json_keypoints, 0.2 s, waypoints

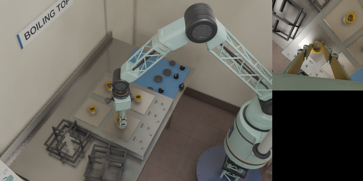R 730 342 951, 0 0 -100, 64 -77 0, 56. Camera 269 1171 2376, 26 -57 -78, -89 -45 3
{"arm": {"points": [730.3, 342.3, 1071.2, 706.0, 371.2, 951.2, 754.2, 313.1, 951.2]}}

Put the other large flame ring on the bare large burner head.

{"arm": {"points": [729.6, 341.1, 1066.2, 708.2, 366.6, 946.2, 750.7, 315.2, 946.2]}}
